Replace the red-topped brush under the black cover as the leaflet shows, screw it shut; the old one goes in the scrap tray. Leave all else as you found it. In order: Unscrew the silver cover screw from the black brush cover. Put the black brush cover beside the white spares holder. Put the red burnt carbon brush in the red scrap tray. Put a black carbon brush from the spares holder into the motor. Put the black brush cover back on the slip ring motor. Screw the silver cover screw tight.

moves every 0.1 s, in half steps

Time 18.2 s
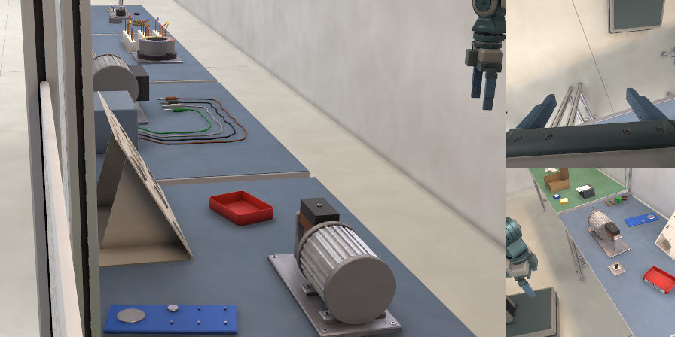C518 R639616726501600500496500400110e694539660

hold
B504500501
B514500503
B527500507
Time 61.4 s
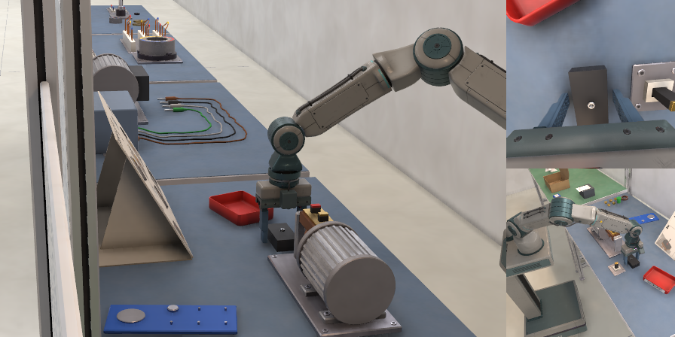C518 R523681672500600500597500524068e599579674

hold
R500470500
R500440500
R502424500
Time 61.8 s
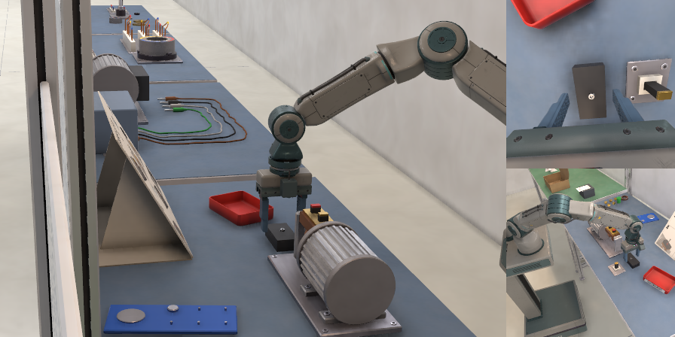C518 R523675672500600500597500524068e601576673

R502424499
R500422500e519470497
R500422500
R500424500
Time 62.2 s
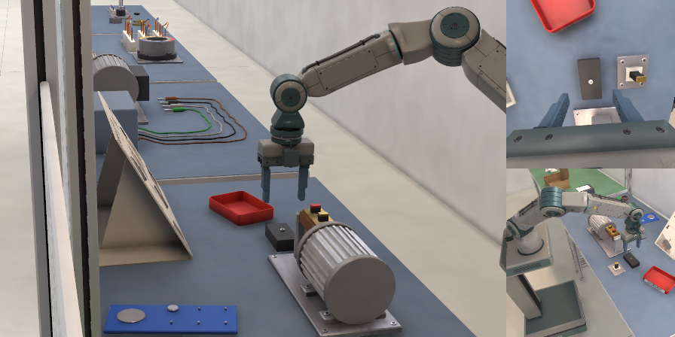C518 R523656672500600500597500524068e605569672

R500424498
R501428494
R505436487
R509448473
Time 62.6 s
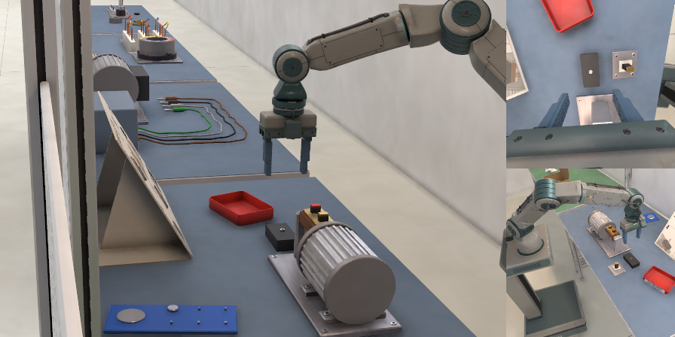C518 R524642670500600500597500524068e608562668

R516462459498500500466
R519478447
R524490438
R525496432
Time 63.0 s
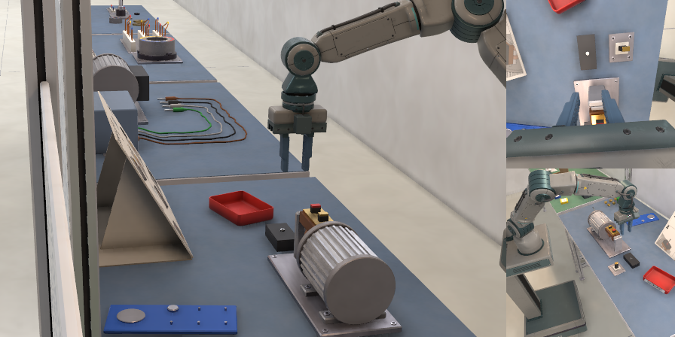C518 R528637658500600500597500524034e612555664

R526498428
R526500428e512478478
R526500428e512480478
R528500431e510480476
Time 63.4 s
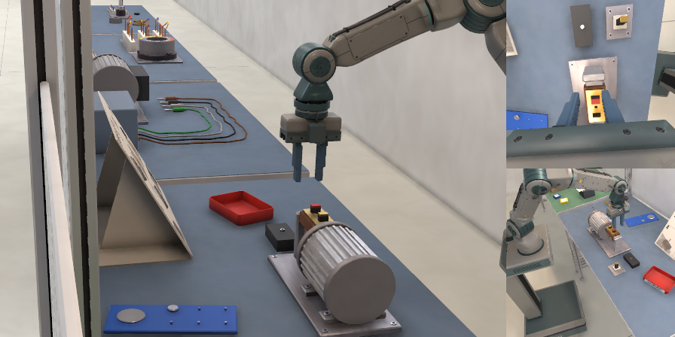C518 R534637643500600500597500524034e615550659

R525502432e506480475
R523510442e501486480
R517520455e497494487
R510516476
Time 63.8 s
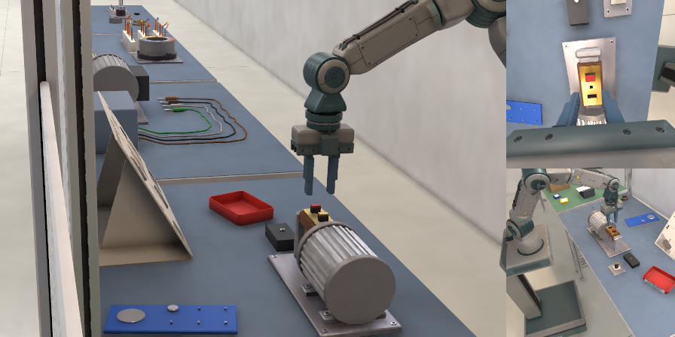C518 R538640631500600500597500524034e615547654

hold
hold
hold
hold
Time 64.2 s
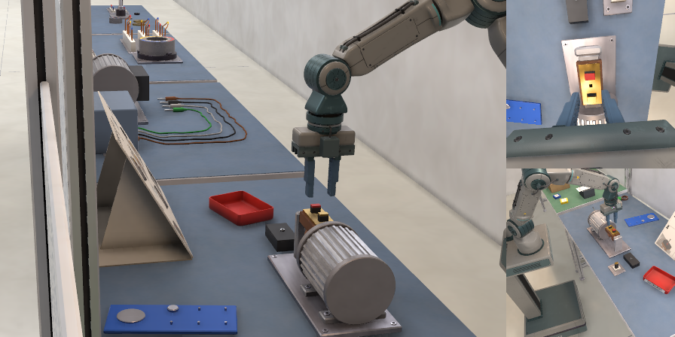C518 R538640631500600500597500524034e615547654

R496510516
R492524531
R491534529
R494536517
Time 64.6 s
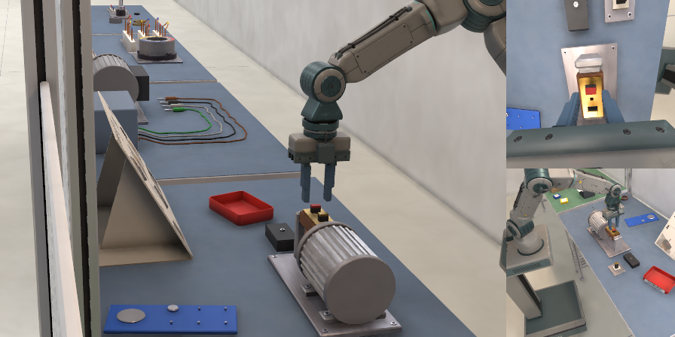C518 R537646636500600499597500524034e614549657

R498532508
R500526502
R500514500
hold
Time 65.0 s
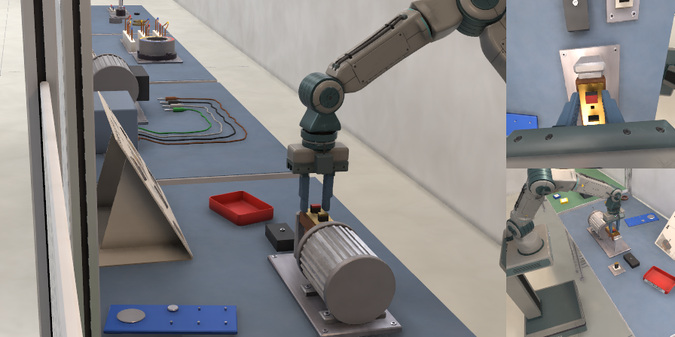C518 R537650636500600499597500524034e612551658

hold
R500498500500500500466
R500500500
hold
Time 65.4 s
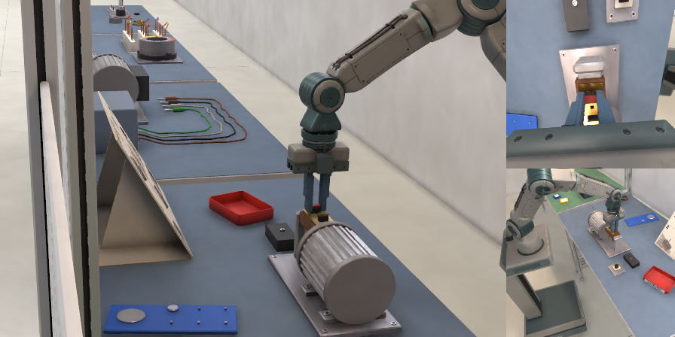C518 R537650637500600499597500524017e612551658

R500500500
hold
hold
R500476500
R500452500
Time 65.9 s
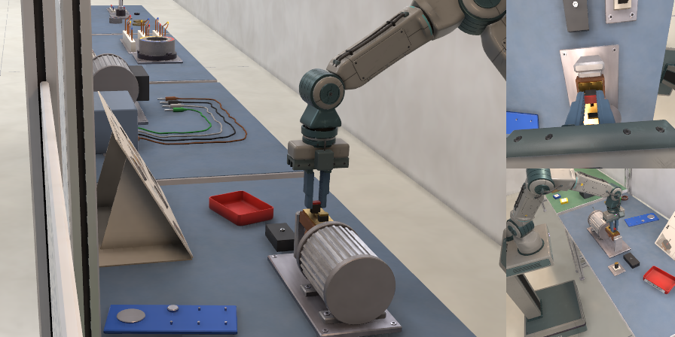C518 R537648637500600499597500525017e613550657

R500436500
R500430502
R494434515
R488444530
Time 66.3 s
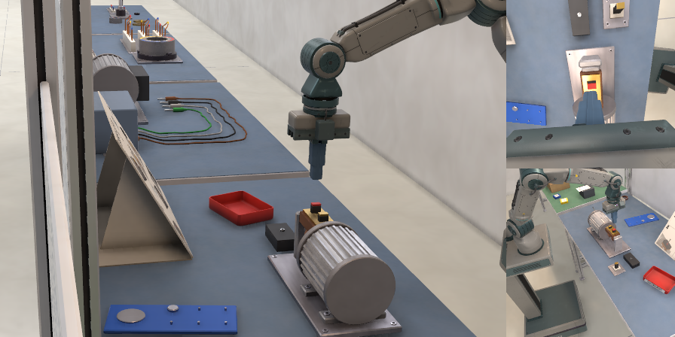C518 R536632639500600500597501524000e617546655

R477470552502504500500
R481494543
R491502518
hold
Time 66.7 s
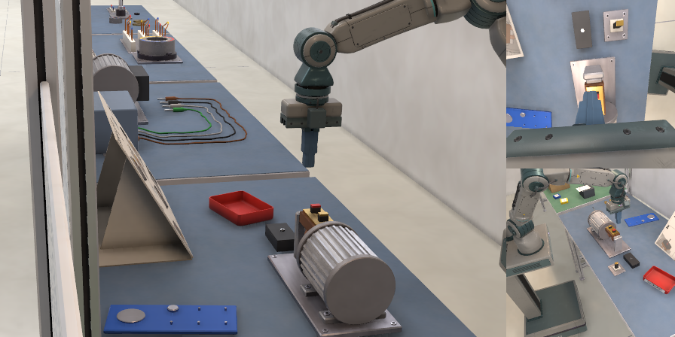C518 R533630646499600500597501523000e617547657

hold
hold
R505516489500500500534
R510530478
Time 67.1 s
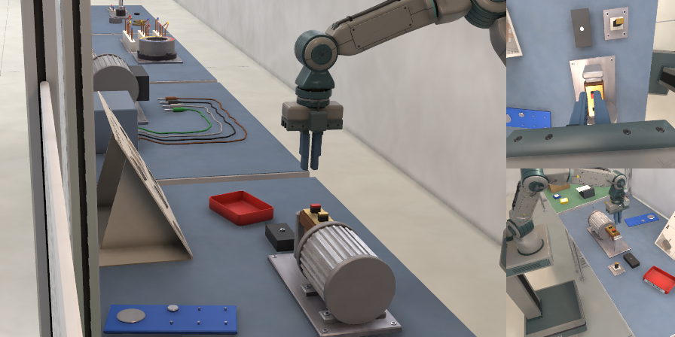C518 R534632644499600500597500523025e617547657

R513536472500498500500
R513536472
R513536474
R510532476499498498500
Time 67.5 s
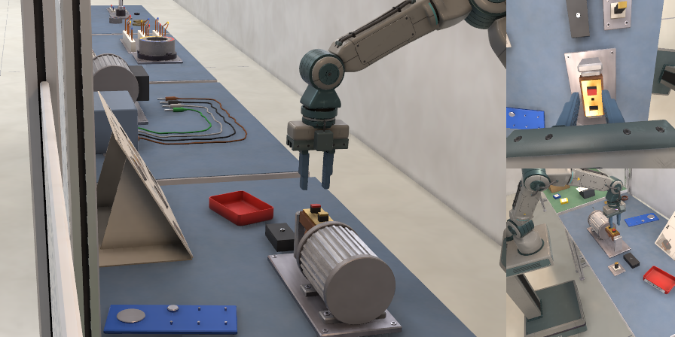C518 R536640638500600500597500524034e616547655

R506520485
R501506494500500500500
hold
hold
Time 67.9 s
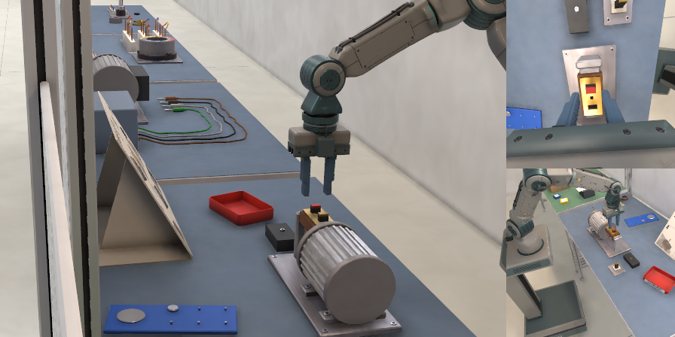C518 R537642637500600500597500524034e615548655

R500524502
R500544502
R500544500
R500530500
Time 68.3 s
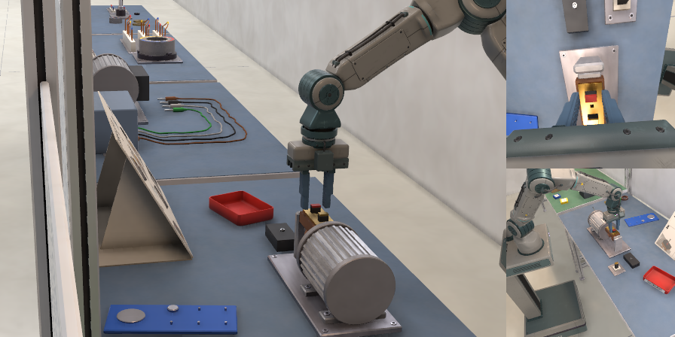C518 R537649637500600500597500524034e612550656

R500514498
hold
hold
R501500502500500500466
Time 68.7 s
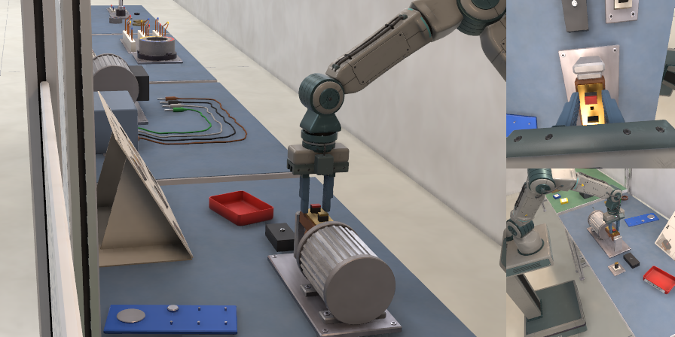C518 R537651637500600500597500524033e611551656

hold
R500500500
hold
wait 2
R500494500
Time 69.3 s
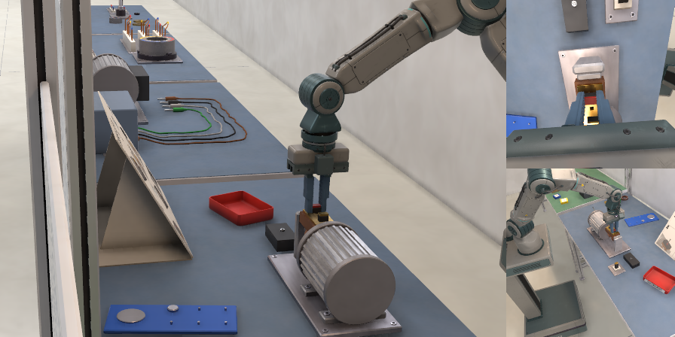C518 R537651637500600500597500524017e611551656

R500488500
R500484500
R500486500
R500492500
